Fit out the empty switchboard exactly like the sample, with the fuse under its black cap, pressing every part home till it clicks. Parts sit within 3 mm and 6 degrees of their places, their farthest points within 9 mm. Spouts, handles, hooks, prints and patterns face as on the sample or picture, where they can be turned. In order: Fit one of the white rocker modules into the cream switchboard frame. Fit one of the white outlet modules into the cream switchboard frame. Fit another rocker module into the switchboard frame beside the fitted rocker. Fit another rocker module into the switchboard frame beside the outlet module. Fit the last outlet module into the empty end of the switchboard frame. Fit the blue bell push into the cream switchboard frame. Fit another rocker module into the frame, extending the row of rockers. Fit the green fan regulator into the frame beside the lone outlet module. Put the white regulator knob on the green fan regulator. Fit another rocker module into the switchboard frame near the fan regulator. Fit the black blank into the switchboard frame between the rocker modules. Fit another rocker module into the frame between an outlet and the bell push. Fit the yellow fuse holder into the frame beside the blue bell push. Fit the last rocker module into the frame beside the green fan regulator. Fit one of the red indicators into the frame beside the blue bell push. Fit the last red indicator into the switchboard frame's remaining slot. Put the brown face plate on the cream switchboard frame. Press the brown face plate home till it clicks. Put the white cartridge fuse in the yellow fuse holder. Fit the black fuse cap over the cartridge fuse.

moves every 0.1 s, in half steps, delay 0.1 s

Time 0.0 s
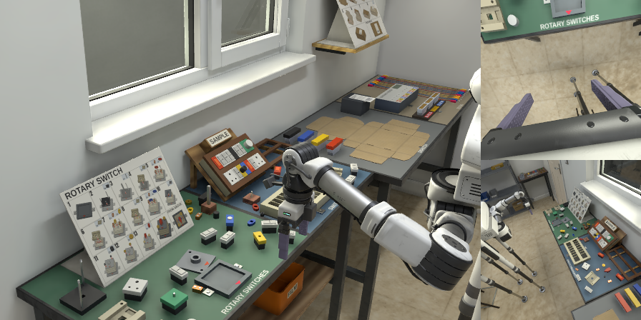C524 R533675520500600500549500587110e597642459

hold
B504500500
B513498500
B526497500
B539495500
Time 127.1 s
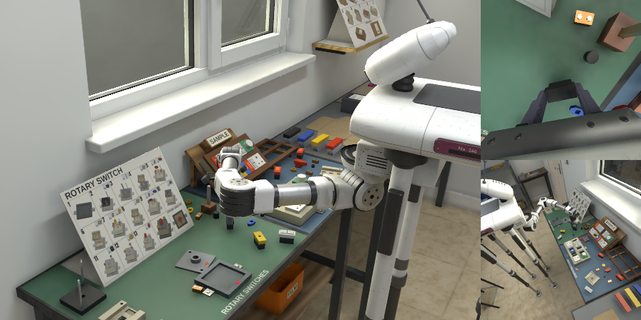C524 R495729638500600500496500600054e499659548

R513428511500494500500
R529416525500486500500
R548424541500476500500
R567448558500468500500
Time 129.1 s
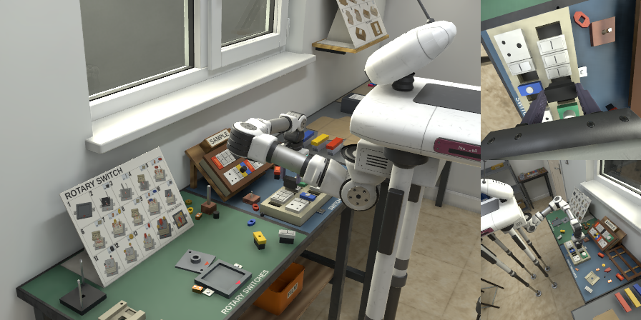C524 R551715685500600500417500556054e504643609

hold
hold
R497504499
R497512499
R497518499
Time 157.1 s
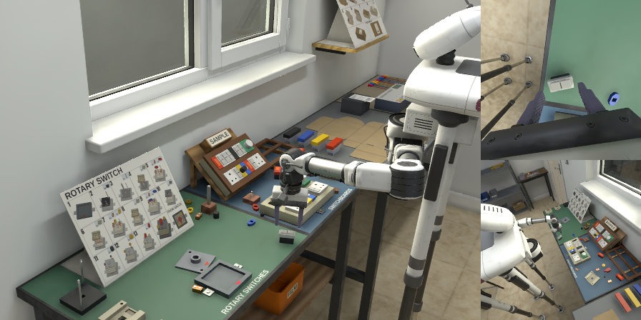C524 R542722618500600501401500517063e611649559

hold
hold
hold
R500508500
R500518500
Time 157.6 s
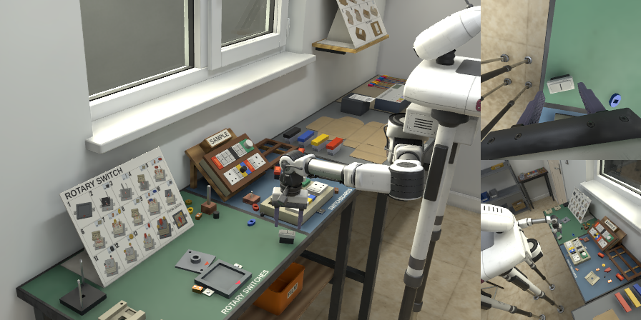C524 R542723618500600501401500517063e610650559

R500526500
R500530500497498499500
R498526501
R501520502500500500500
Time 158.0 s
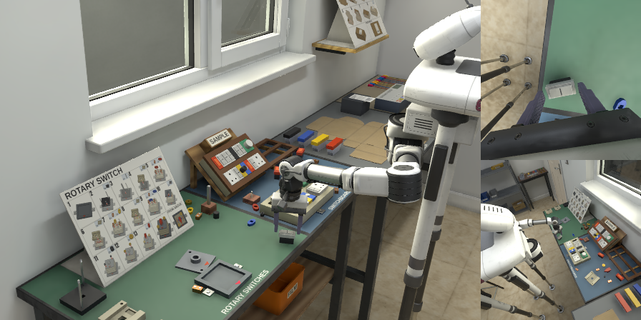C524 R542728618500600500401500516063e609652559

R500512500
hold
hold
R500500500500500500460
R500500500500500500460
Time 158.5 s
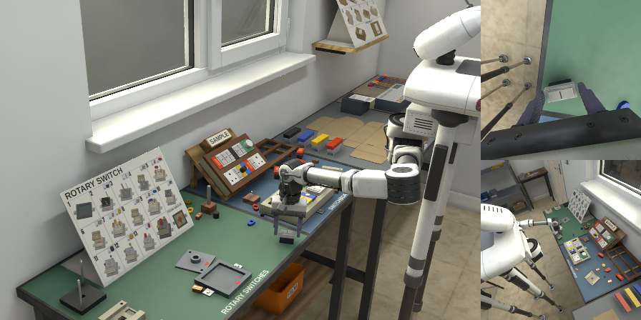C524 R542731618500600500401500516063e609653559

R500500500500500500460
R500500500500500500460
R500498500500500500490
R500490500500500500490
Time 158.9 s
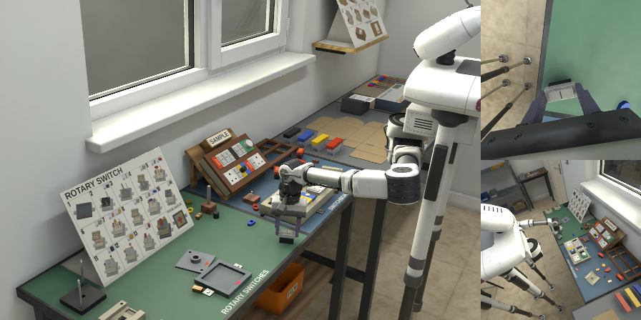C524 R542731618500600500401500516054e609653559

R501478502500500500490
R501458502
R500438504
R504422519500504500500
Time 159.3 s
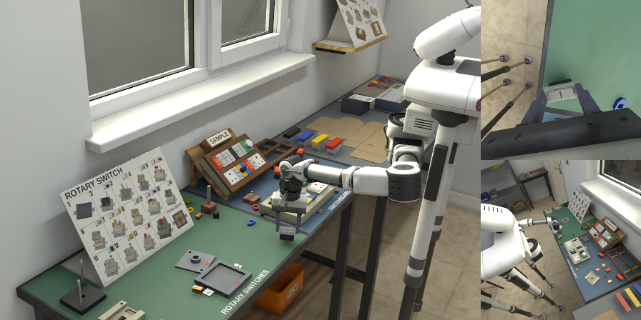C524 R542726618500600500401500516054e609651559

R508416540500506500500
R512430567500510500500
R516450588500514500500
R520474600500516500500
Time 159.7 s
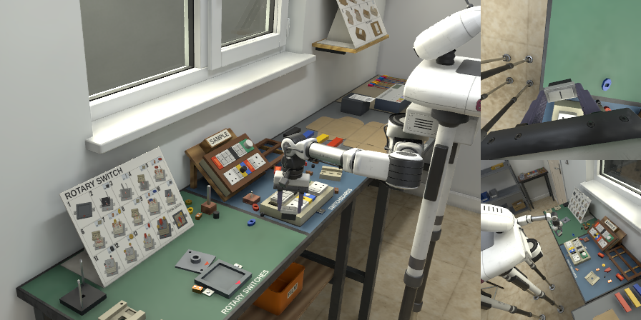C524 R543712624499600500402499519054e607642562

R521490604502516499500
R520498607502516499500
R520500607500516500500
R520500607500516500500
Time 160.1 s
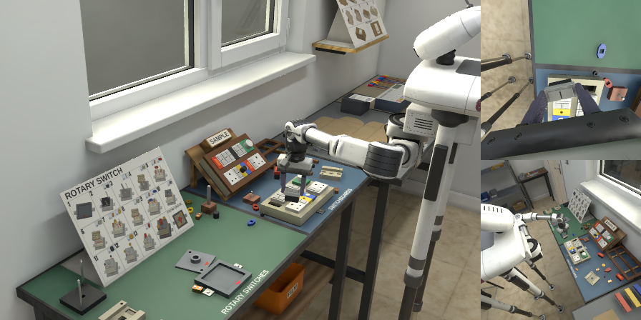C524 R548707647500600500405500532054e594638569

R522500606502518499500
R522500606502518499500
R520500607500516500500
R521502604500516500500
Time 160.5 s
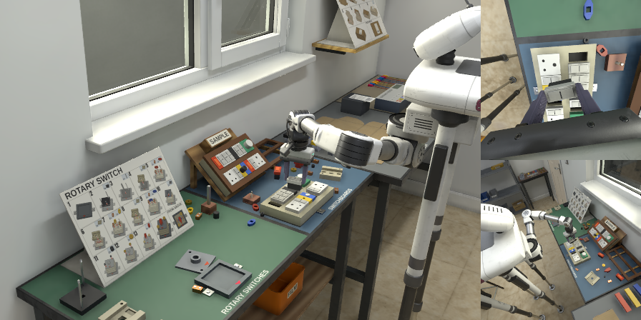C524 R553707670500600500410500544054e577637583

R518508596503516501500
R515514580503512501500
R512518563500510500500
R509526546500508500500
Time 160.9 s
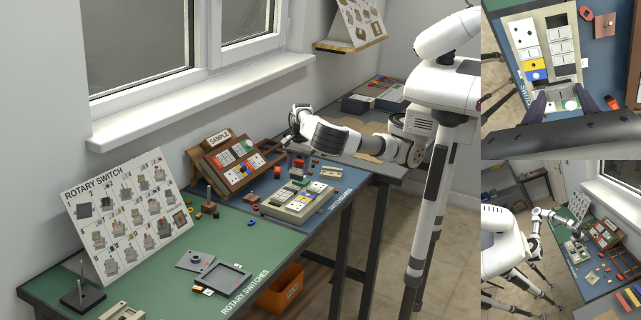C524 R557708690500600500415500553054e563636600

R506534534
R503532517
R500524504
R500514500
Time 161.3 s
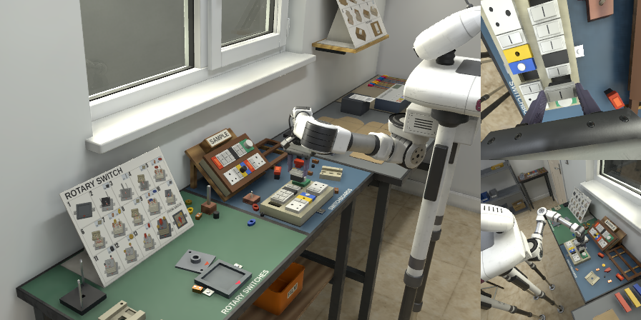C524 R558715697500600500417500556054e558639608

hold
R500500500
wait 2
R500506500500502500500
R500512500
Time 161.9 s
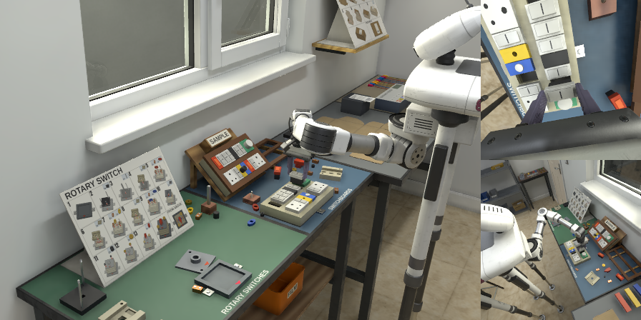C524 R558716697500600500417500556054e558640608

R500516500
R500518500
R500520500
R500522500
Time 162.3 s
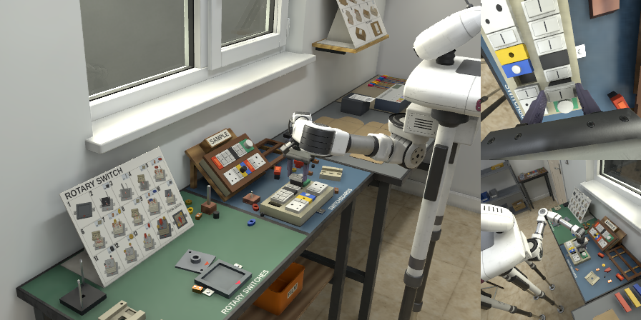C524 R558720697500600500418500557054e557642608

R500522500
R500520500
R500520500
R500522500
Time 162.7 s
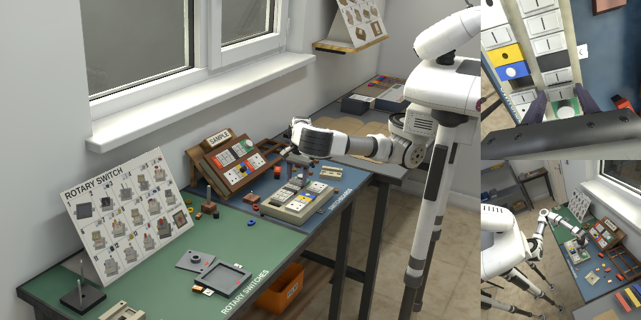C524 R558724697500600500418500557054e556644609

R500524500502500499500
R500526500
R500530500
R500530500
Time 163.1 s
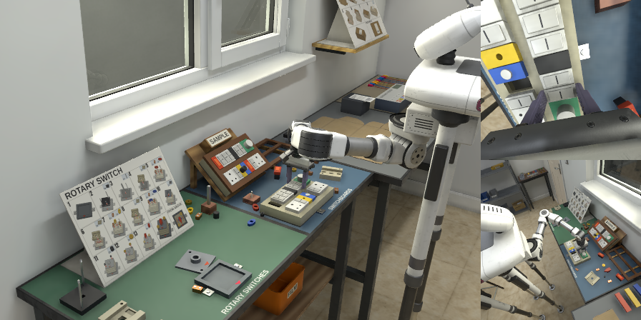C524 R558727697500600501418499557054e556646609

R500530500
hold
hold
R500516500
R500504500500500500510
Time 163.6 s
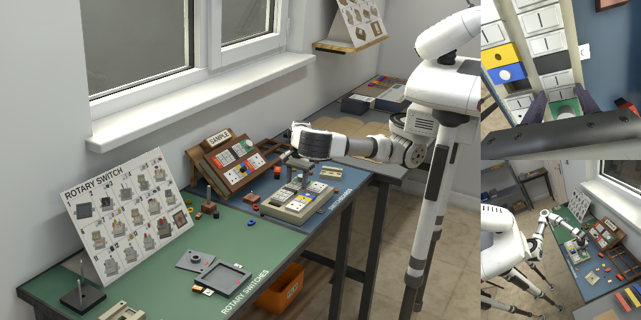C524 R558727697500600500418500557054e556646609

R500500500500500500509
hold
hold
hold
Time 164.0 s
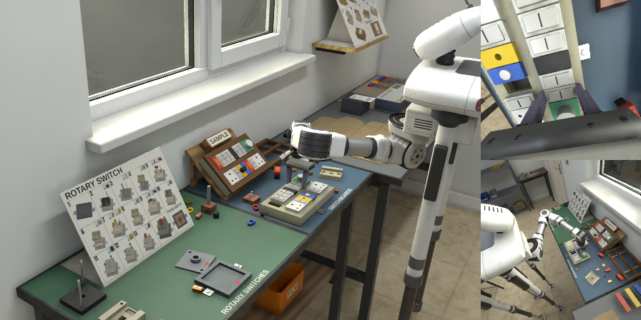C524 R558727697500600500418500557054e556645609

hold
R500498500
R502490499
R500476500
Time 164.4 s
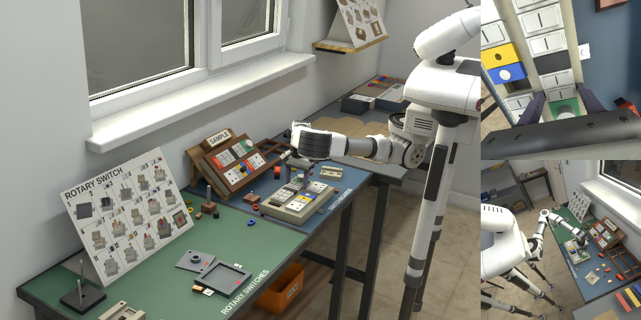C524 R558727698500600500418500557063e556645609

R502456511500504500500
R504442526500512500500
R510444555500524500500
R512458579500534500500
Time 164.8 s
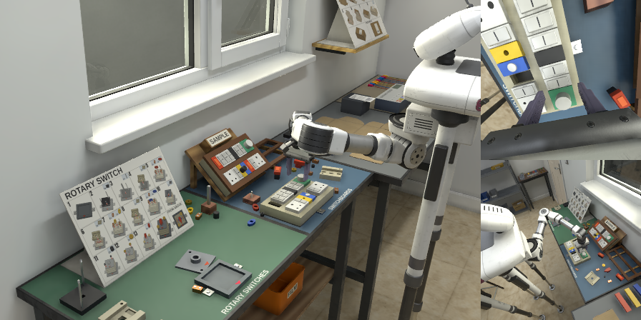C524 R559719700500600501420500560063e556641610

R513476592500538500500
R514490594500540500500
R514496594500540500500
R513500592500540500500
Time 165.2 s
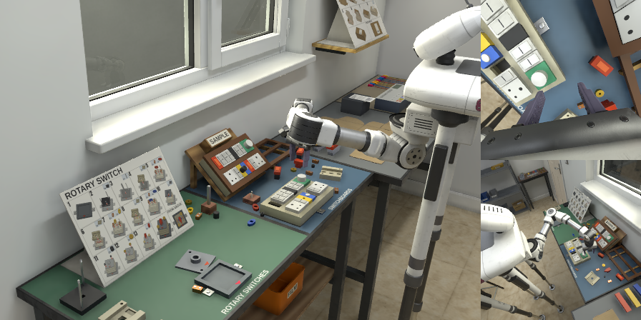C524 R562713718500600500439500579063e551641628

R513500592500540500500
R516502593502540499500
R516500593502538499500
R513500592500538500500
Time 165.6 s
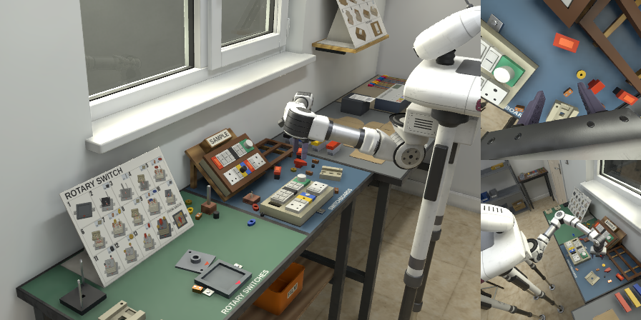C524 R566713740501600500468500595063e549644648

R513500592501540502500
R514500594501540502500
R515500591501540502500
R515502591500540500500
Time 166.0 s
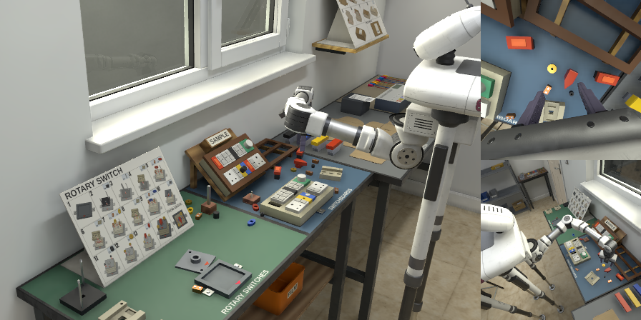C524 R569713760500600500496500600063e552647668

R514506590500538500500
R512508586502536499500
R511512573503530501500
R509520558501524502500
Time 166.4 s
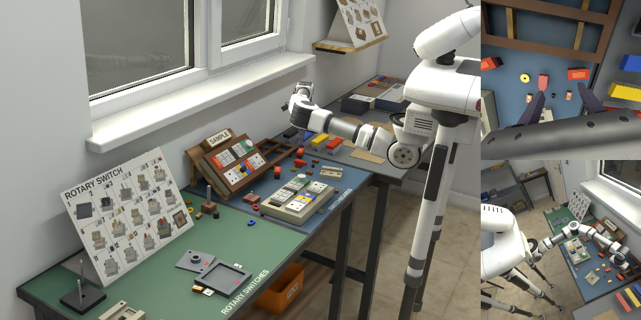C524 R572714778501600500523500597063e558650686

R508530544501518502500
R503538533503514501500
R501538518502508499500
R501528506500504500500
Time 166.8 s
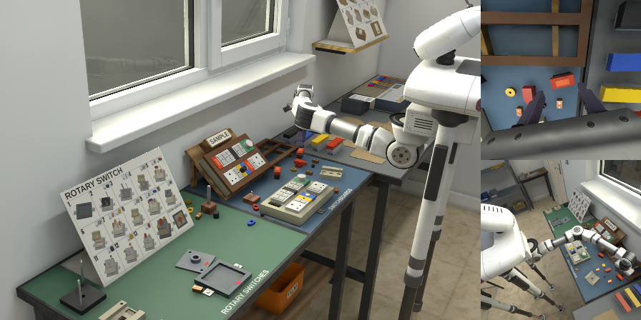C524 R573721786500600500536500593063e563655696

R501514502
hold
hold
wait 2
R500508500500498500500
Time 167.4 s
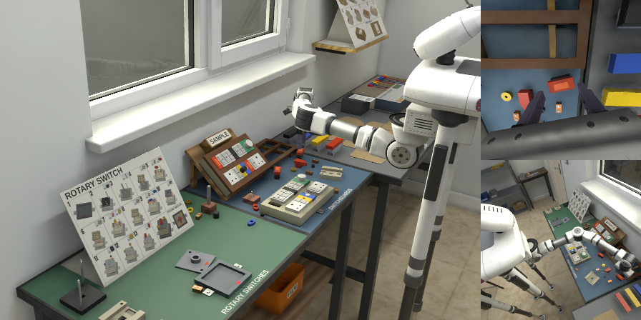C524 R573723787500600500536500593063e564657697

R498518501
R498528501500498500500
R498530501
R500526500
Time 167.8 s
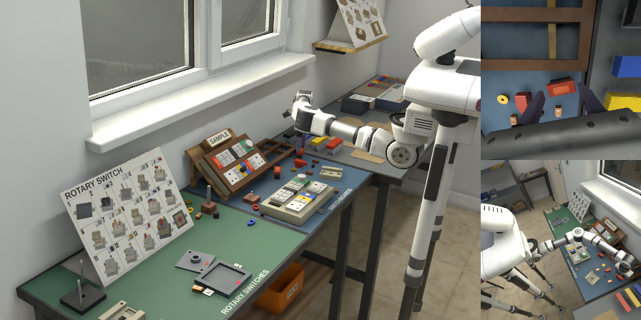C524 R573728787500600500535500594063e564659697

R500520500
R500512500
hold
hold
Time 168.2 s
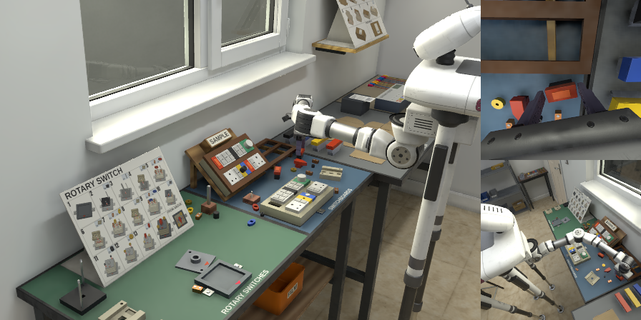C524 R573731787500600500535500594063e564661697

R500498500500500500460
R500498500500500500460
R500500500500500500460
hold
R500500500500500500460
R500500500500500500490
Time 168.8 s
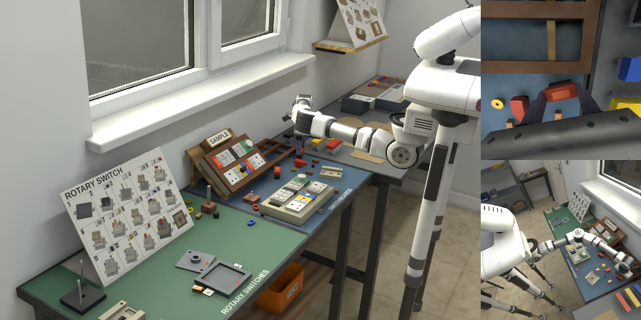C524 R573731787500600500535500594054e564661697

R500498500500500500490
R500490500500500500490
R500478500
R502458499
R501440495500498500500
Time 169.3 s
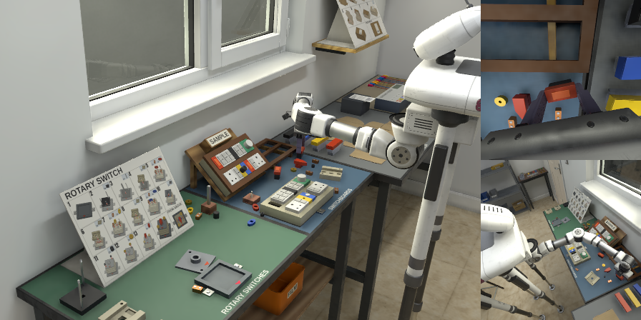C524 R573728787500600500535500594054e564660697

R500420484500494500500
R498410469500488500500
R499418444500480500500
R499438421500472500500
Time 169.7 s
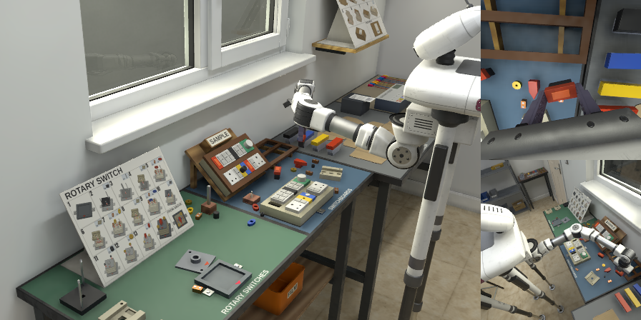C524 R573711782500600501529499596054e562651693

R499462405497466499500
R498482399497464499500
R498496396499464498500
R498500396499462498500
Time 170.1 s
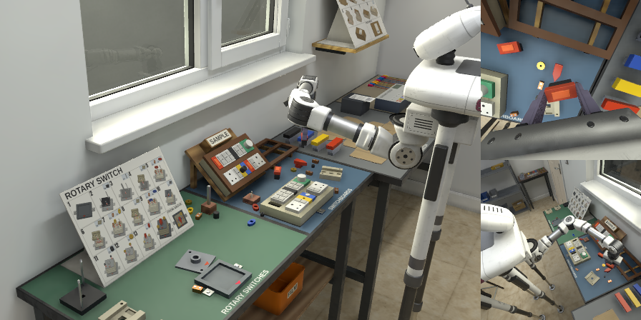C524 R572704762499600500505500600054e555644676

R498500396499462498500
R498502396500462500500
R497502394500462500500
R498500396499462498500
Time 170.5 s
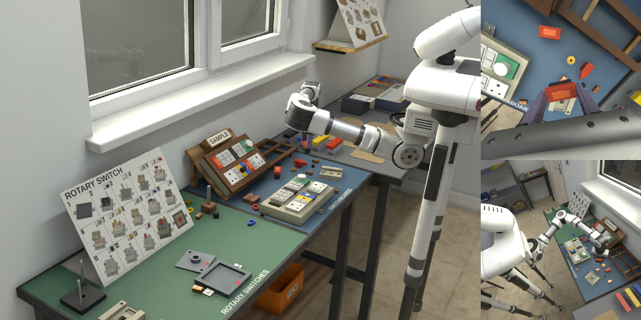C524 R572704740499600501478499597054e551640654

R498500396499462498500
R498502396499462498500
R498502396500464500500
R498500396500464500500
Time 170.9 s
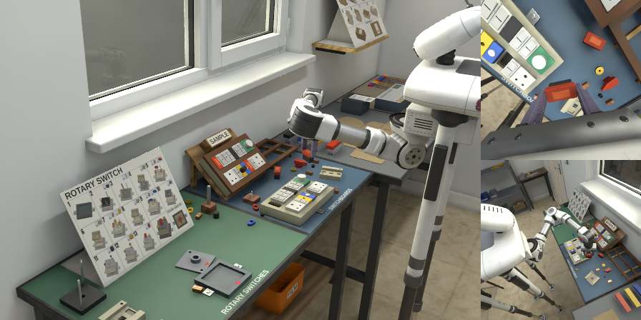C524 R571704719500600501452499588054e552637632

R498500396497462499500
R499502398497462499500
R499508405499466498500
R500514414500470500500
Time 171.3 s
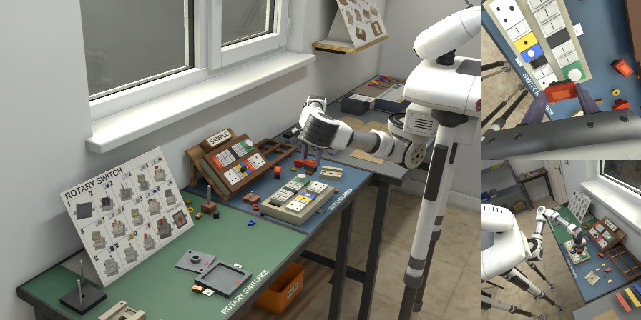C524 R571704697500600500430500571054e559634610

R498522431500476500500
R499528447500480500500
R500536465499486498500
R500542477499492498500
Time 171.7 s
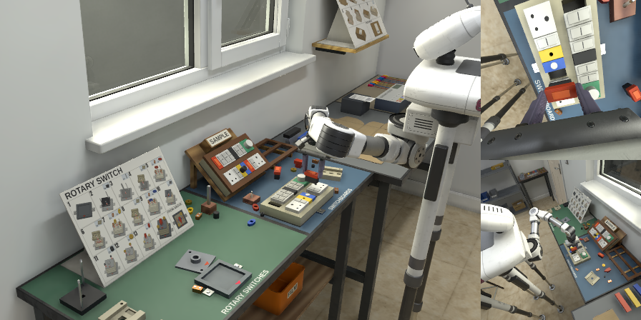C524 R570709683500600501419500558054e568636594

R498538489
R500526496
R500514500
hold
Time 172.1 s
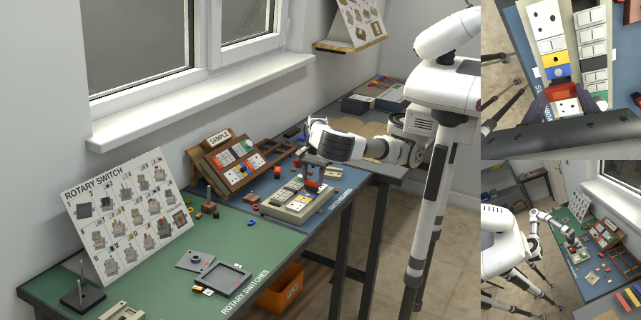C524 R570716681501600500418500557054e568639592

hold
hold
R500504500
R500512500501498502500
R500518500
